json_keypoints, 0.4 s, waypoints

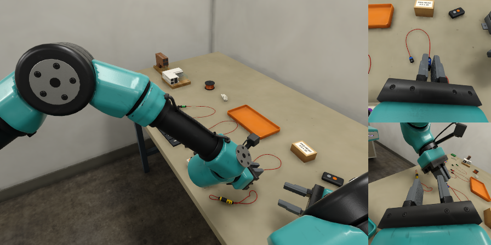R 605 -389 93, 0 100 0, 86 0 50, 34. L 672 -290 64, 74 -42 -52, -58 -80 -18, 10. Camera 165 -393 600, 67 45 -59, 54 -84 -4
{"right": {"points": [605.6, -509.3, 93.2, 581.9, -389.4, 79.9, 628.6, -389.2, 107.0]}, "left": {"points": [582.4, -238.7, 126.1, 663.0, -301.7, 61.6, 680.5, -277.6, 66.9]}}

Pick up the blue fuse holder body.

{"right": {"points": [604.3, -500.3, 93.2, 580.6, -380.3, 79.9, 627.3, -380.2, 107.0]}, "left": {"points": [537.2, -196.0, 156.1, 603.4, -276.4, 95.6, 619.1, -267.3, 104.0]}}
